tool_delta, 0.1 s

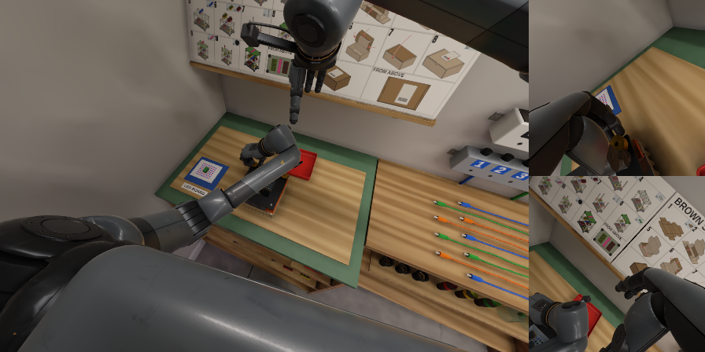R 77 260 378, 0 100 0, 27 0 96, 96, tips 17 -13 122, 29 106 123, 6 107 125, -18 107 121. L -40 610 474, 1 100 0, 93 -1 -38, 21, tips 17 -27 123, 25 -64 124, 6 -65 124, -14 -43 57. Base. Head 16 56. Camera 713, 0 83 56, 100 0 0

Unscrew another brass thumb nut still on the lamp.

R501500500 L499499499500500524503t500501499i500497500m500498500r500500500 B500500500 E500500
